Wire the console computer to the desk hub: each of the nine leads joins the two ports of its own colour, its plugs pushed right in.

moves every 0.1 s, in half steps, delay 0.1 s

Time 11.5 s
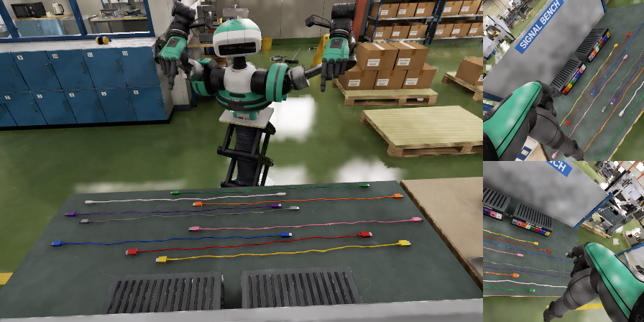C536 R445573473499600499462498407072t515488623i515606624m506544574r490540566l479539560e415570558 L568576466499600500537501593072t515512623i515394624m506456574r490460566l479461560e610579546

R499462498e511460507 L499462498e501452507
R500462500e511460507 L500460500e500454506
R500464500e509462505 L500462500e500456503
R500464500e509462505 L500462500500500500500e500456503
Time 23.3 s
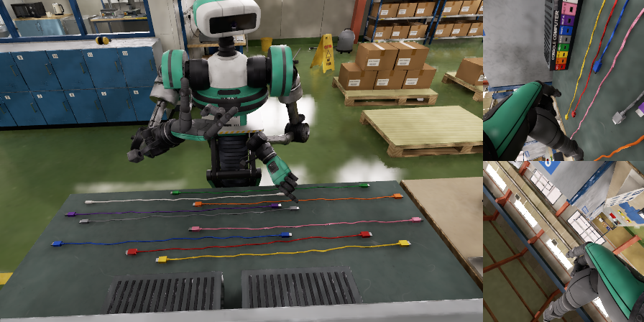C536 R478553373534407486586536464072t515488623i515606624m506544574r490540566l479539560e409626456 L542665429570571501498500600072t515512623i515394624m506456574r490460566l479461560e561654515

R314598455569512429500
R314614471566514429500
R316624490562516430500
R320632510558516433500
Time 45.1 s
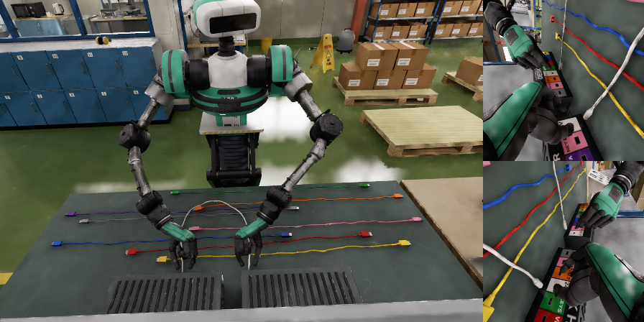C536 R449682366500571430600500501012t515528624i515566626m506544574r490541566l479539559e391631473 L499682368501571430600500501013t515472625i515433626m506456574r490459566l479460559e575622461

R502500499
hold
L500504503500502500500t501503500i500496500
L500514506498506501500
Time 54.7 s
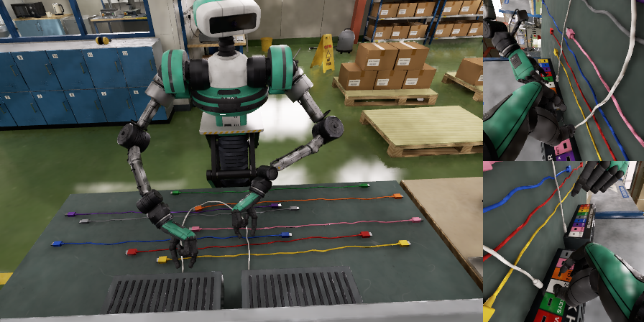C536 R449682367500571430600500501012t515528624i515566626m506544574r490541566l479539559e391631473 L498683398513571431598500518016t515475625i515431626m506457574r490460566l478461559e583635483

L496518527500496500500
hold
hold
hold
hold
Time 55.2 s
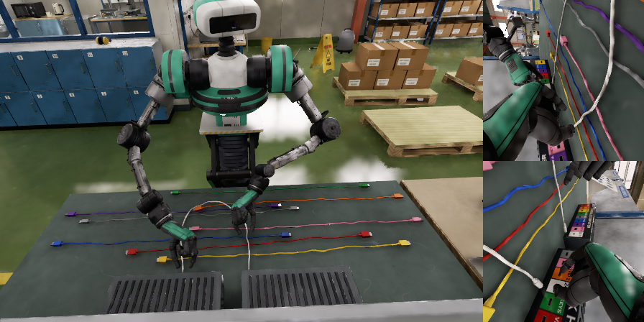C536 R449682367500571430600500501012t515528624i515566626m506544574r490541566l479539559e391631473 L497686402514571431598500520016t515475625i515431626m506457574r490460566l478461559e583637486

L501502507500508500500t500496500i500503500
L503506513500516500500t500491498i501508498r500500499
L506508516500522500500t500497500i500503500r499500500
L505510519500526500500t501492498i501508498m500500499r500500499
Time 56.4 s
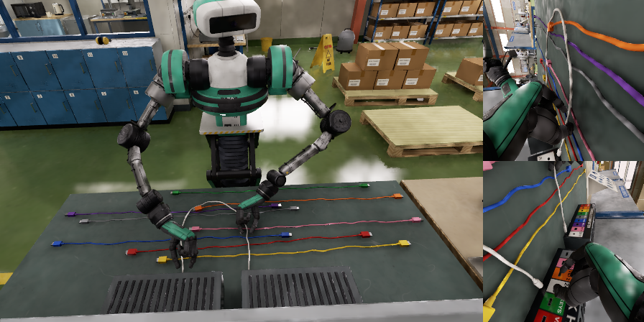C536 R449682367500571430600500501012t515528624i515566626m506544574r490541566l479539559e391631473 L498695408493571430600500491010t515472624i515436626m506457575r490460566l479461559e590627482

hold
Li500498499
Lt501497500i501504499
Lt501495500i501505500
Li501504500
Lt501496500i501505500
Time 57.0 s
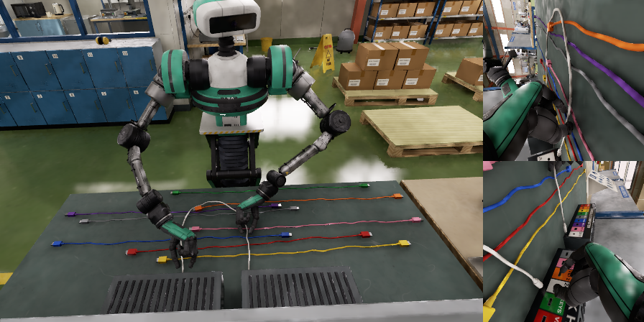C536 R449682367500571430600500501012t515528624i515566626m506544574r490541566l479539559e391631473 L498695408493571429600501491007t515469624i515437626m506457574r490460566l479461559e590628482

L503504500t500496500i501506500
Lt500496500
Lt500496500i501508499
Lt500496500i501509499
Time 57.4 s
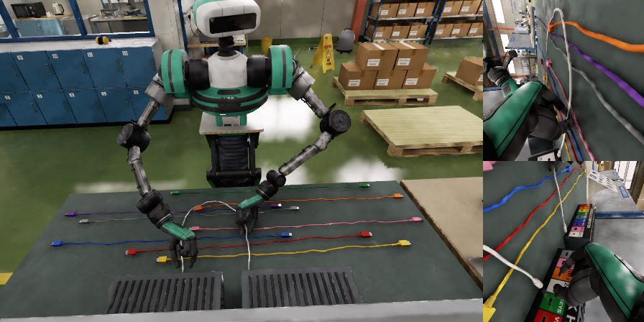C536 R449682367500571430600500501012t515528624i515566626m506544574r490541566l479539559e391631473 L498695408493571429600501491001t515464624i515440626m506457574r490460566l479461559e590628482

Lt500496500
Lt500496500i501509498
Lt500496500i501509498
Lt500494500
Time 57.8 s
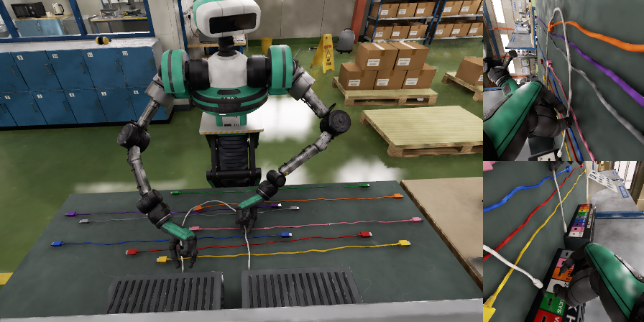C536 R449682367500571430600500501012t515528624i515566626m506544574r490541566l479539559e391631473 L498694408493570429600501491000t515461625i516444627m506457574r490460566l479461559e590628482

Lt500493500
Lt500495499i501506498
Lt501491496i502514496m500500499r500500499l500500499
Lt502483494i504521492m500500497r500500497l500500497
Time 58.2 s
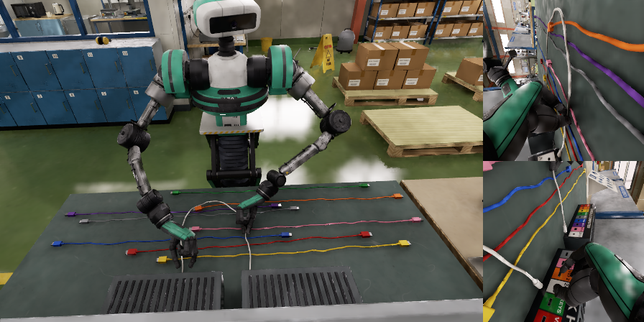C536 R449682367500571430600500501012t515528624i515566626m506544574r490541566l479539559e391631473 L498695408493570429600501491000t515459626i516443627m506457574r490460566l479461559e590628482

Lt502479493i505524491
Li504523491m500500497r500500497
Lm500500497r500500497l501499498
Lm500500497l501499498
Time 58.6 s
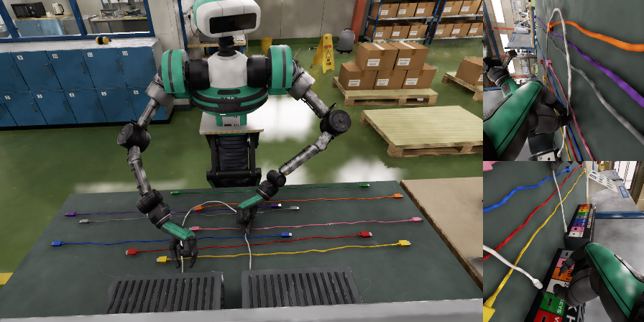C536 R449682367500571430600500501012t515528624i515566626m506544574r490541566l479539559e391631473 L498695408493571429600501491000t515459626i516444627m506457571r490460562l479460556e590628482

Lm500500497r500500497l500499498
L501504504m500500497l500500498
L501504520m500500497r500499497l500500498
L501502536m500500497l500500498
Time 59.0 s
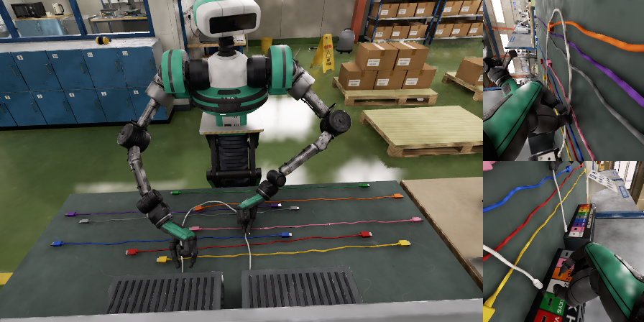C536 R449682367500571430600500501012t515528624i515566626m506544574r490541566l479539559e391631473 L498694408493570429600501491000t515459626i517444627m506457567r490460559l479459553e590628482

L501500548m500500497l500499498
L500500552m500499498r499499499
L500498552l500499499
L501498551m500499499r499499499
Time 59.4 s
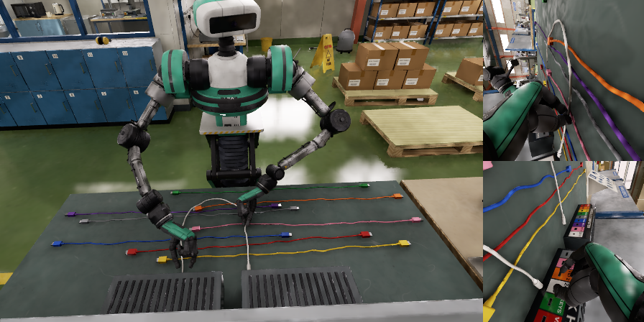C536 R449682367500571430600500501012t515528624i515566626m506544574r490541566l479539559e391631473 L498694420493571430600500491000t515459626i517444627m506456563r490459557l478458551e593630491

L499498548t501482494i503522492r500499499
L498498541t501487495i502517494
L501496523t501489496i502515495r500499500
L501498507m500500501
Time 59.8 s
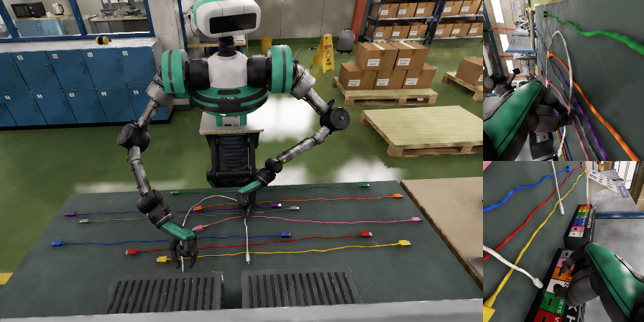C536 R449682367500571430600500501012t515528624i515566626m506544574r490541566l479539559e391631473 L498694428493571430600500491000t515460626i516445626m506455563r490458556l478458551e594631496

Ll500500501
Lr500500501
Lm500500501
Lt500493498i501508498m500501503r500501502l501501502
Lt500503499i500498499m500501507r500503504l501501503
Lt500509498i499491499m500501509r500502507l500501504
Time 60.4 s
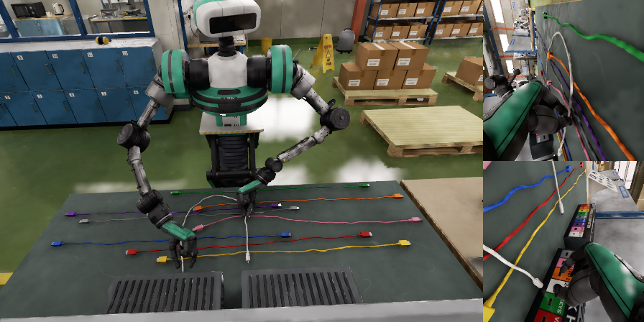C536 R449682367500571430600500501012t515528624i515566626m506544574r490541566l479539559e391631473 L498694428494571430600500491000t515461626i516446626m506456565r490458558l478458552e595631497

Lt500511499i499490499m500500507r500501504l500501503
Lt500509499i499491499m500500503r500500502
Lt500504500i499496500m500500501r500500502l500500502
Li500499500
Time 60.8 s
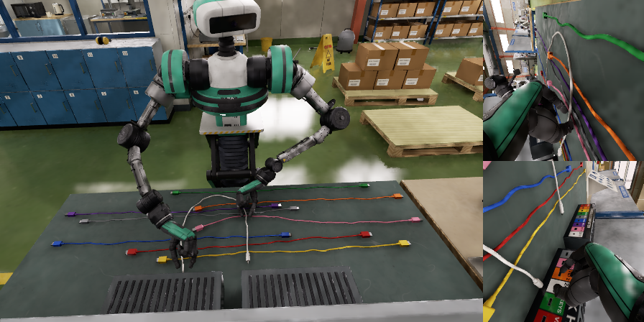C536 R449682367500571430600500501012t515528624i515566626m506544574r490541566l479539559e391631473 L498694428494571430600500491009t515470624i515436625m506456574r490460563l478460556e595631497

Lr500500502
Lt500499500l501500501
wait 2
L499476498t500504500i500496500l500501501
L498452488
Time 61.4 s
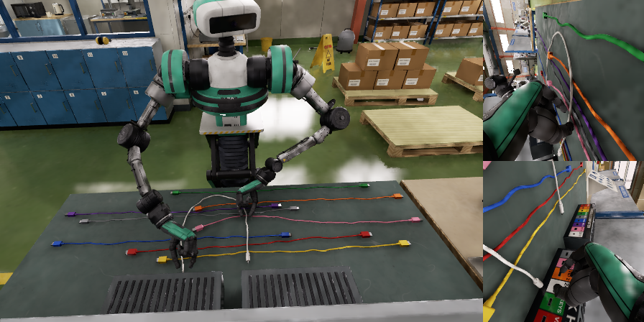C536 R449682367500571430600500501012t515528624i515566626m506544574r490541566l479539559e391631473 L498692428493571430600500491011t515471624i515435625m506457574r490460566l479460559e595630497

L501450455500496500500t500504500
L503462419500494500500
L502472399500492500500
L499478393500492500500
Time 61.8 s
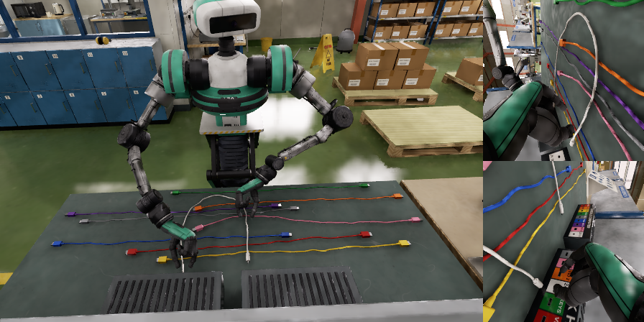C536 R449682367500571430600500501012t515528624i515566626m506544574r490541566l479539559e391631473 L499684416496571429600500494016t515475624i515432625m506457574r490460566l478461559e595627490

L501490392500492500500
L500502398500492500500
L502514418499494498500
L502522443499496498500
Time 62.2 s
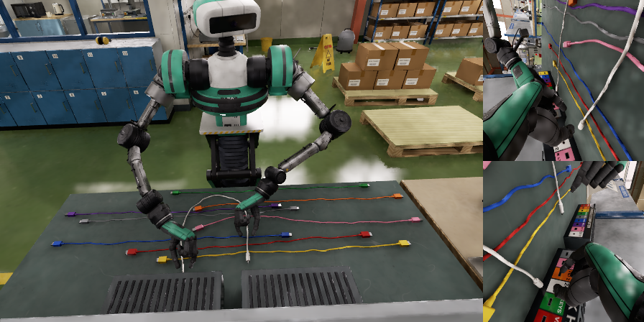C536 R449682367500571430600500501012t515528624i515566626m506544574r490541566l479539559e391631473 L498683394500571430600500500016t515475624i515432625m506457574r490460566l478461559e588626477

L501518473
hold
L501500502
hold
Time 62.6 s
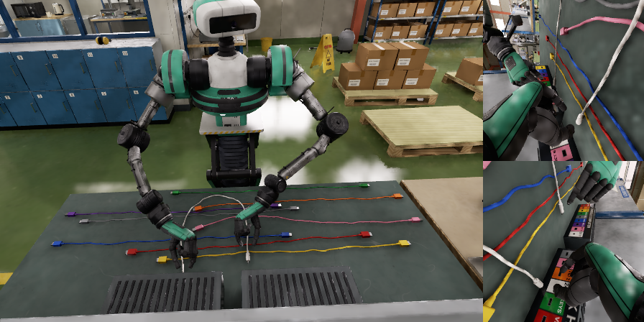C536 R449682367500571430600500501012t515528624i515566626m506544574r490541566l479539559e391631473 L499686388501571429600500501016t515475624i515432625m506457574r490460566l478461559e584626473

L500502500
L499514490
L500528482
L500534482
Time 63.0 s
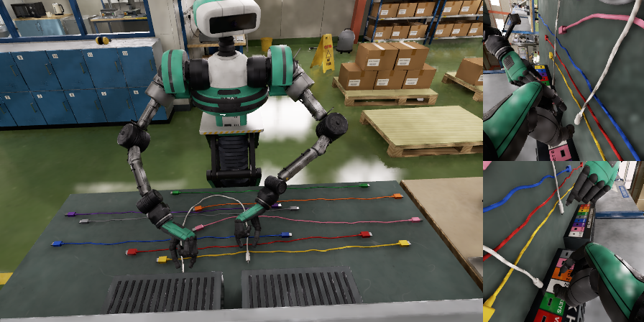C536 R449682367500571430600500501012t515528624i515566626m506544574r490541566l479539559e391631473 L499688387501571429600500501016t515475624i515432625m506457574r490460566l478461559e584626472

L500532487500502500500
L502526493
L502520499
hold
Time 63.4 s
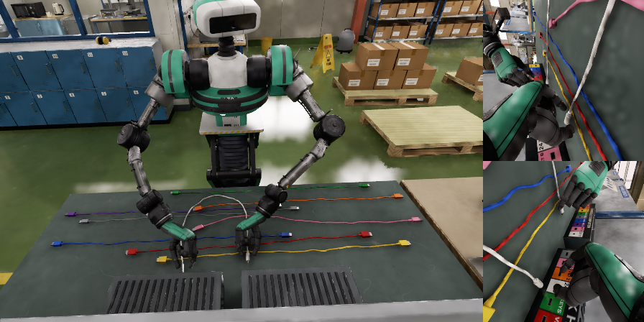C536 R449682367500571430600500501012t515528624i515566626m506544574r490541566l479539559e391631473 L499694384500571429600500500016t515475624i515432625m506457574r490460566l478461559e580627469

hold
L501504502
Li500498500
hold
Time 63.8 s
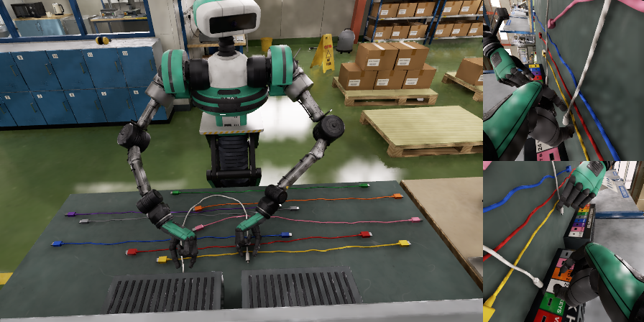C536 R449682367500571430600500501012t515528624i515566626m506544574r490541566l479539559e391631473 L499695384500570429600500500016t515475624i515432625m506457574r490460566l478461559e580627469

Li500498501
Lt501496500i500501501
L500502500t501495500i500503500
Li500505500
